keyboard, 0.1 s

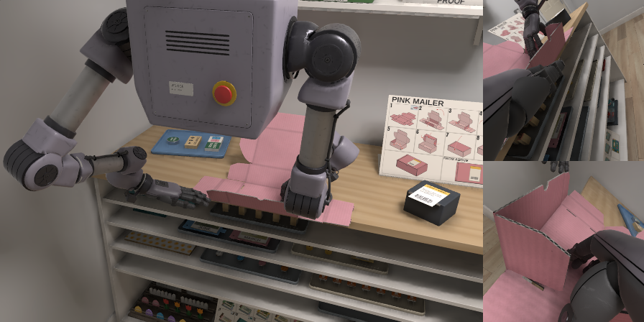R 200 718 1163, -3 100 2, -94 -3 35, 96, tips 15 -12 123, 26 106 124, 5 107 125, -16 106 122, -40 102 103. L -190 732 1092, 23 97 5, -95 24 -21, 29, tips 55 -104 74, 30 -143 97, 5 -153 102, -20 -145 97, -44 -120 88. Base. Camera 1593, 0 44 90, 100 -1 0

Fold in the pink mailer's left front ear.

L> x1
